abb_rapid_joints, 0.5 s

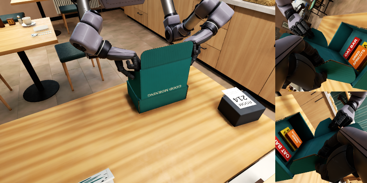R joints 31 2 105 55 -106 -75, 563 -123 188, 40 23 -89, -15 97 18, 0, tips 16 42 120, 21 55 122, 5 60 123, -12 43 56, -28 40 51. L joints 31 2 105 55 -106 -75, 564 123 189, 39 -23 -89, 15 97 -19, 0, tips 15 -41 121, 21 -54 122, 5 -58 123, -12 -41 59, -27 -38 53. Torso joints 438. Base. Camera 1068 -271 567, -72 23 -66, 34 94 -4
T_ROB_R: MoveAbsJ [30.9,1.7,105.4,54.7,-105.7,-74.8], vmax, fine, tool0;
T_ROB_R: g_MoveTo 0.0;
T_ROB_R: Set_thumb [15.7,42.2,120.4];
T_ROB_R: Set_index [21.2,54.6,122.2];
T_ROB_R: Set_middle [5.0,59.9,123.3];
T_ROB_R: Set_ring [-11.8,43.0,56.0];
T_ROB_R: Set_little [-27.7,39.8,50.8];
T_ROB_L: MoveAbsJ [31.2,1.6,104.9,55.1,-105.8,-74.9], vmax, fine, tool0;
T_ROB_L: g_MoveTo 0.0;
T_ROB_L: Set_thumb [15.1,-41.4,121.1];
T_ROB_L: Set_index [21.1,-53.7,122.1];
T_ROB_L: Set_middle [5.0,-58.2,122.7];
T_ROB_L: Set_ring [-11.5,-40.7,58.8];
T_ROB_L: Set_little [-27.3,-38.1,53.5];
Set_torso [437.6];
Set_base [0.0,0.0,0.0];

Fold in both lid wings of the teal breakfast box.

T_ROB_R: MoveAbsJ [30.1,-1.9,107.0,50.9,-107.5,-75.0], vmax, fine, tool0;
T_ROB_R: Set_thumb [17.6,59.5,113.9];
T_ROB_R: Set_index [20.3,44.0,118.4];
T_ROB_R: Set_middle [5.0,50.3,120.8];
T_ROB_R: Set_ring [-11.6,43.1,56.0];
T_ROB_R: Set_little [-27.5,39.9,50.7];
T_ROB_L: MoveAbsJ [30.4,-2.3,106.6,50.8,-107.6,-75.1], vmax, fine, tool0;
T_ROB_L: Set_thumb [17.2,-59.8,114.4];
T_ROB_L: Set_index [20.1,-44.2,118.9];
T_ROB_L: Set_middle [5.0,-48.9,118.9];
T_ROB_L: Set_ring [-11.6,-42.6,55.4];
T_ROB_L: Set_little [-27.3,-39.1,51.5];
Set_base [-0.1,0.0,0.0];
